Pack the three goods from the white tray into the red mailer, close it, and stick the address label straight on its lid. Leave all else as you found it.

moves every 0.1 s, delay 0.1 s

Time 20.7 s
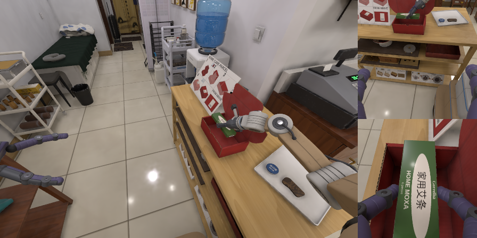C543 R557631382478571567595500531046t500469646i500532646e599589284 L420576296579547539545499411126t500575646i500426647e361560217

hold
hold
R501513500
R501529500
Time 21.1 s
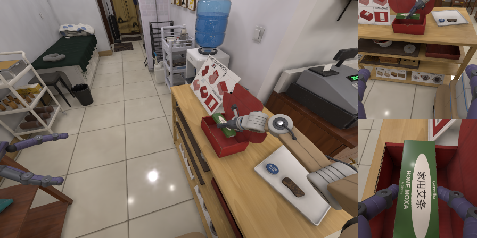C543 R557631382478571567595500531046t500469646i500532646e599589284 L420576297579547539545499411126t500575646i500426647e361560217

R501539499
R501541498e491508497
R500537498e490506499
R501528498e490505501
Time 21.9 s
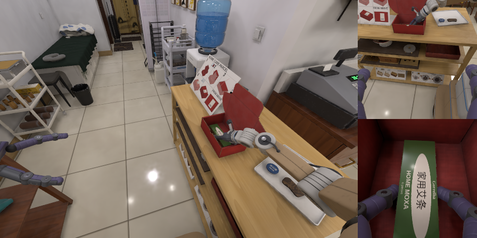C543 R557654382478571567595500531046t500469646i500532646e594594282 L420576296579547539545499411126t500575646i500426647e361560217

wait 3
R500498500
hold
R500498499
hold
hold
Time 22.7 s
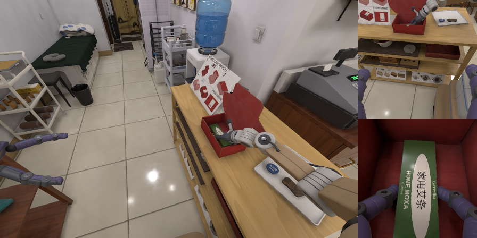C543 R557654382478571567595500531046t500469646i500532646e594594282 L420576297579547539545499411126t500575646i500426647e361560217

R501498499t500507499i500489498
R501497499t500499500i500499500
R500496499t500498500i500502500
R500494498t500496500i500504500
R502485495t500490500i500510500
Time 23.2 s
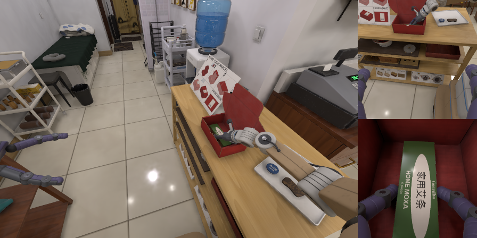C543 R557653382478571567595500531050t500466646i500534646e594593282 L420576296579547539545499411126t500575646i500426647e361560217

R503475491t500488500i500512500
R504464483501501500500t500492500i500508500
R506457474i500503500
R507459466501500501500e528491480
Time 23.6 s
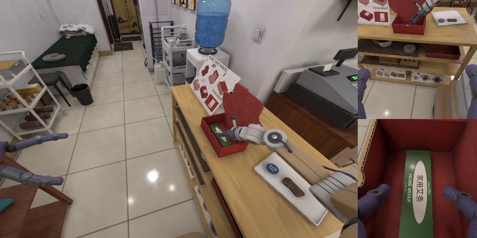C543 R558641376479570568595500530072t500455646i500544647e599593278 L420576296579547539545499411126t500575646i500426647e361560217

R508463460502500502500e530488477
R509471454502500502500
R511480451502500502500
R515494449502500502500
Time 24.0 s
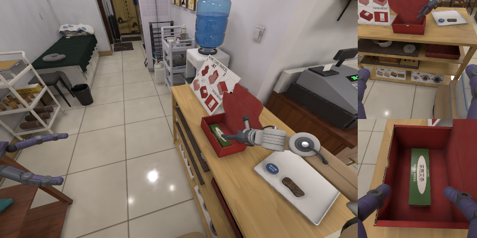C543 R562627359477568570595501530072t500455646i500544647e612588267 L420576297579547539545499411126t500575646i500426647e361560217

R519507450503501503500
R524519457503501502500
R531527463504501501500
R539528470504502500500
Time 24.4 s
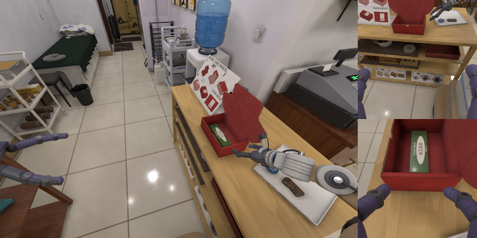C543 R571632340476564573596503529072t500455646i500544647e620585244 L420576297579547539545499411126t500575646i500426647e361560218

R544525473504503500500
R548517475503502500500
R550508477503502500500
R550499479503502499500
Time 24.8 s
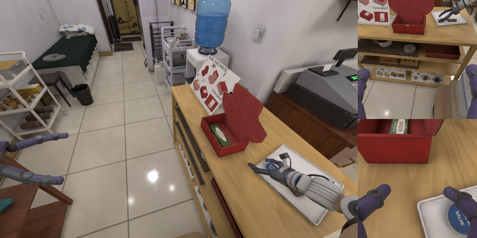C543 R590641329477561576596502527072t500455646i500544647e620580225 L420576297579547539545499411126t500575646i500426647e361560218

R547494481503502499500
R538494486502502500500e498492485
R527497492502502500500e492504490
R514499497e494505496
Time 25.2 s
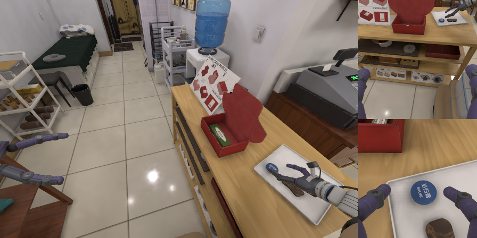C543 R608639322480558579597501525072t500455646i500544647e621573217 L420576297579547539545499411126t500575646i500426647e361560218

R505499499
hold
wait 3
R499500499
hold
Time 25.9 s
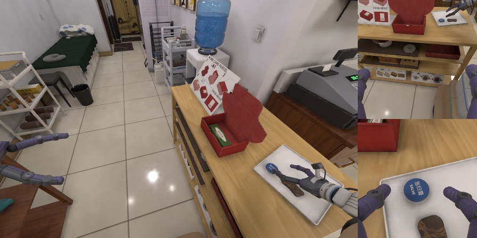C543 R611640322480557580597500524072t500455646i500544647e620574216 L420577297579547539545499411126t500575646i500426647e361560218

hold
hold
R498509504
R497519510
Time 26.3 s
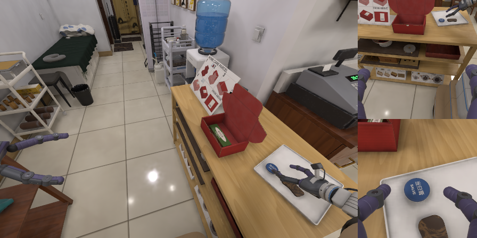C543 R611640322480557580597500524072t500455646i500544647e620574216 L420577297579547539545499411126t500575646i500426647e361560218

R496525514
R496527514
R497522510
R498515507
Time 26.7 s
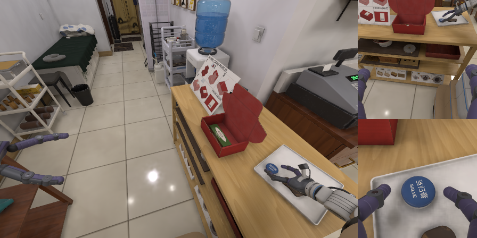C543 R609652328480557580597500524072t500455646i500544647e617582223 L420577297579547539545499411126t500575646i500426647e361560218

R499507503
hold
hold
hold
Rt500505500i500495500
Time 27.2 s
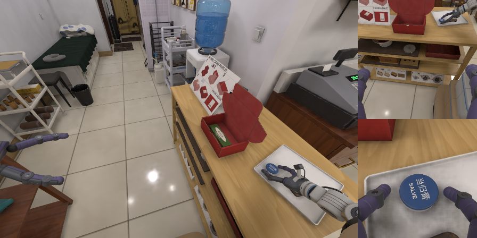C543 R608655330480557580597500524072t500455646i500544647e616585226 L420577297579547539545499411126t500575646i500426647e361560218

hold
Rt500505500i500495500
Rt500505500i500495500
Rt500505500i500495500
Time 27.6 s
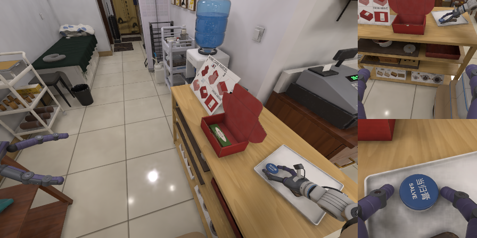C543 R608655330480557580597500524062t500460646i500539647e616585226 L420577297579547539545499411126t500575646i500426647e361560218

Rt500505500i500495500
Rt500505500i500495500
Rt500505500i500495500
Rt500502500i500499500
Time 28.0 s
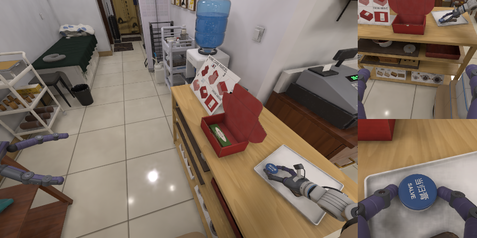C543 R608655330480557580597500524051t500467646i500534647e616585226 L420577297579547539545499411126t500575646i500426647e361560218

Rt500504499i500494499
Rt500508498i500487497
Rt500512497i500482496
R500494499
R499484499t500512497i500482496
R490477500
R475474503500499500500
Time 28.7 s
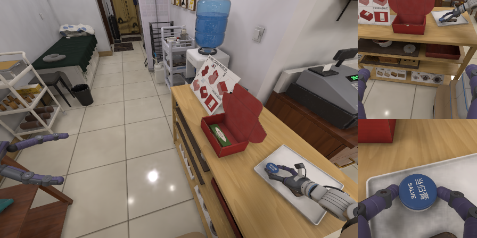C543 R608652330480557579597500524048t500468646i500533646e617584225 L420577297579547539545499411126t500575646i500426647e361560218

R462475505501499499500
R454476508501499499500e494507500
R451478511501498499500
R452479515
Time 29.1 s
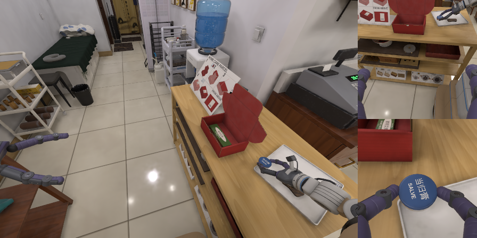C543 R594642332480557580597499525048t500468646i500533646e615584223 L420577297579547539545499411126t500575646i500426647e361560218

R455479521501498500500
R459480528501498500500
R465482535
R472484541
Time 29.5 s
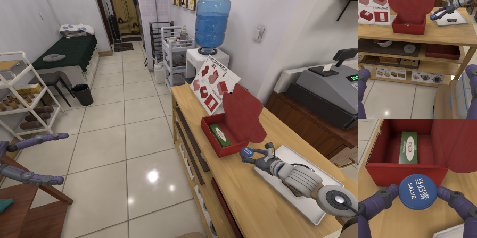C543 R574633341479557580596497527048t500468646i500533646e611592232 L420576297579547539545499411126t500575646i500426647e361560218

R479486546
R484489548
R487493550500501501500
R487496550
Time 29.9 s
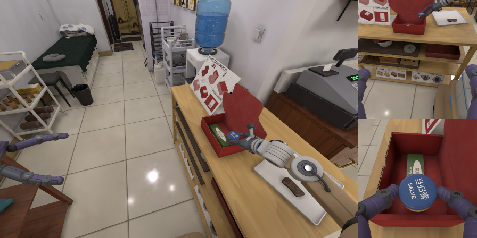C543 R563628361479557580596497527048t500468646i500533646e604598253 L420576297579547539545499411126t500575646i500426647e361560217

R486499550499502501500e476499550
R486502548499502501500
R487506540
R488508529500501501500
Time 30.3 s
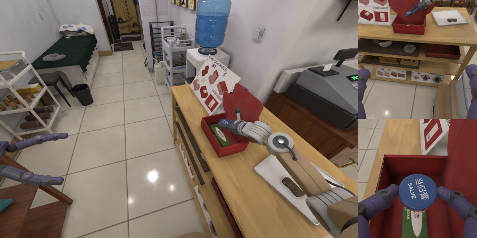C543 R557628383480557580597499525048t500468646i500533646e594598274 L420576297579547539545499411126t500575646i500426647e362560217

R492507516
R497503506
R501501499
hold
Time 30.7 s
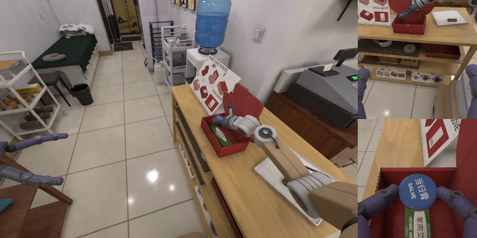C543 R553631392480557580597500524048t500468646i500533646e588597281 L420576296579547539545499411126t500575646i500426647e362560217

hold
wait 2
R502499499
hold
hold
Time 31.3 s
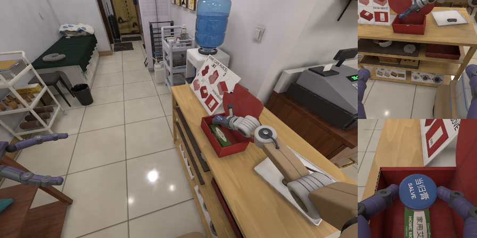C543 R554631391480557580597500524048t500468646i500533646e588597281 L420576297579547539545499411126t500575646i500426647e362560217

hold
R501511500
R501523500
R501531500
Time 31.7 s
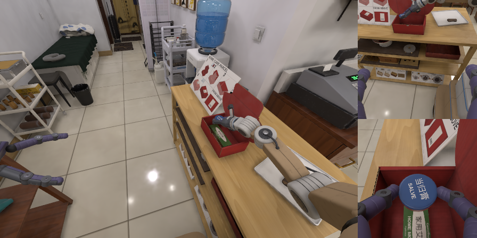C543 R554633392480557580597500524048t500468646i500533646e587597281 L420576297579547539545499411126t500575646i500426647e362560217

R500533499
R500527499
R501520498
R501511498
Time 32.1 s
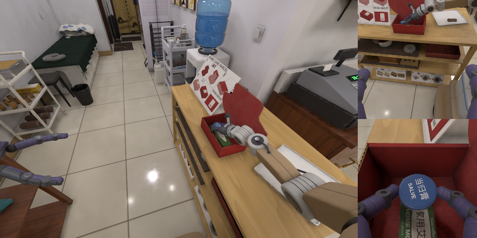C543 R554647392480557580597500524048t500468646i500533646e584598281 L420576297579547539545499411126t500575646i500426647e362560217

hold
hold
hold
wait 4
R500497499t500506499i500491499
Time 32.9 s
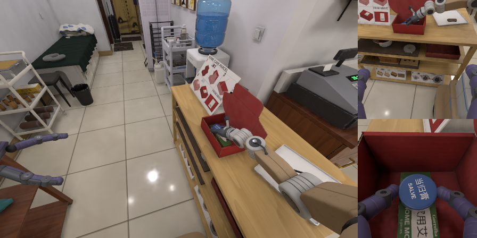C543 R554650392480557580597500524048t500468646i500533646e583598281 L420576296579547539545499411126t500575646i500426647e362560217

R500496499t500499500i500499500
R501497499t500498500i500502500
R501495499t500496500i500504500e504497502
R502485495t500490500i500509500
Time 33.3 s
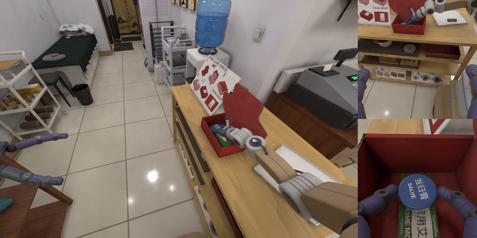C543 R554649392480557580597500524052t500466646i500535647e583598281 L420576296579547539545499411126t500575646i500426647e362560217

R503474489
R506465479499502500500t500494500i500505500
R507459470498504499500t500499500
R503465460497505499500
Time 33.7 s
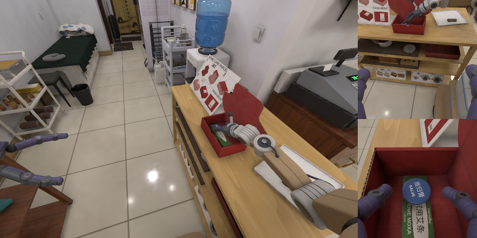C543 R556637385482558579598500522068t500457646i500542647e589599276 L420576296579547539545499411126t500575646i500426647e362560217

R498474452496506499500e512505472
R493478449495505499500
R489479451496503500500
R493481460497502501500
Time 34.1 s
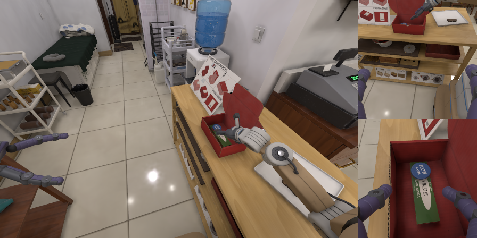C543 R554626366489563577599499515068t500457646i500542647e594601264 L420576297579547539545499411126t500575646i500426647e362560217

R498485470
R501492484
hold
R501499499
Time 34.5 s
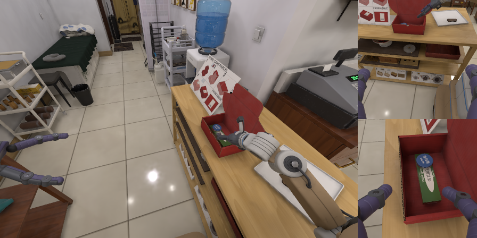C543 R553621355489564576599500514068t500457646i500542647e594603257 L420577297579547539545499411126t500575646i500426647e362560217

hold
hold
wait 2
Rt500498500i500502500
Rt500490502i500509502
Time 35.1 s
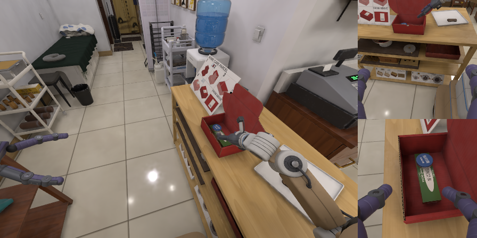C543 R554621355489564576599500514068t500457646i500542647e594603256 L420576297579547539545499411126t500575646i500426647e362560217

Rt500480503i500520502
Rt500477501i500526500
Rt500481499i500522498
Rt500488498
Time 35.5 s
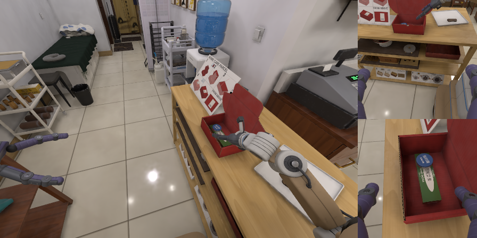C543 R553621355489564576599500514114t500434648i500565649e594603256 L420577297579547539545499411126t500575646i500426647e362560217

Rt500492498
Rt500496498
Rt500500499
R503498493t500513500i500489500
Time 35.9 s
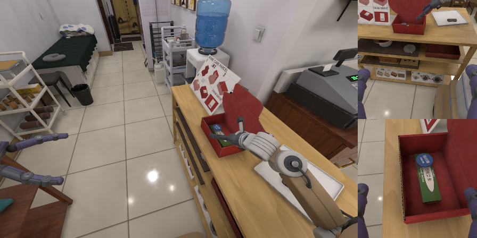C543 R553621355489564576599500514126t500424646i500573647e594603256 L420577297579547539545499411126t500575646i500426647e362560217

R507497481499499500500e498502490
R516502472497497499500t500511500i500490500e500501485
R527512468494496498500t500507499i500490499e513495486
R535520468492495497500t500506500i500490500e526487484
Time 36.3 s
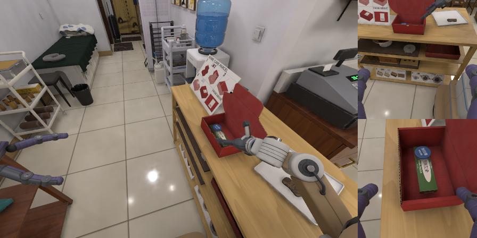C543 R558622347488566574599499517106t500439646i500561647e594604252 L420576297579547539545499411126t500575646i500426647e362560217

R540524470491494497500t500505500i500489500e531483480
R542523472492494498500t500506500i500489500
R544520473493495499500t500507500i500489497
R544516474495495499500t500508500i500489492
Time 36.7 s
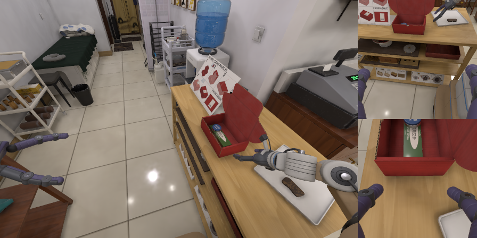C543 R575632335485574565597498525084t500446646i500547647e605597242 L420577297579547539545499411126t500575646i500426647e361560217

R546513473497494499500t500508500i500495495
R547510473498495499500t500508497i500496493
R547507473499495500500t500508494i500497496
R547504472500495501500t500508491
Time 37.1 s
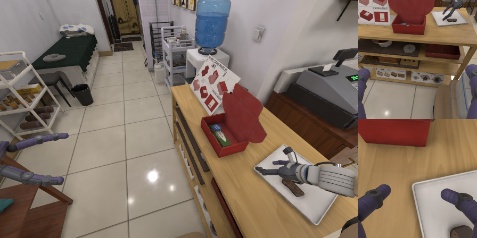C543 R594638323480577560594499533064t500457644i500538639e613589229 L420577297579547539545499411126t500575646i500426647e361560218

R547501470501495501500t500503499i500496499
R544499471502495501500t500499500i500500499
R544498472502495501500t500501498i500501500
R539500477502495501500t500503500i500496499
